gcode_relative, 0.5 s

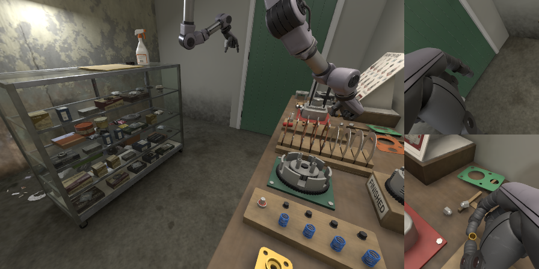R 353 -525 864, 22 36 -91, 74 -67 -8, 1, tips 16 32 108, 21 52 110, 5 44 68, -12 41 60, -27 39 55. L 430 315 1120, 0 0 -100, -100 0 0, 71, tips 15 12 123, 26 -104 124, 5 -44 75, -11 -40 66, -27 -38 60. Base. Camera -556 -788 1143, 49 74 -46, 84 -54 1

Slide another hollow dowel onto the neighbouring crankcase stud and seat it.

T1 G91 G1 X8.3 Y27.5 Z66.8 A-0.3 B0.1 C-7.2 S0.0
T1 M100 (thumb) 0.4 2.0 -0.5
T1 M100 (middle) 0.0 0.0 -1.5
T2 G91 G1 X0.0 Y0.0 Z0.0 A0.0 B0.0 C0.0 S71.5
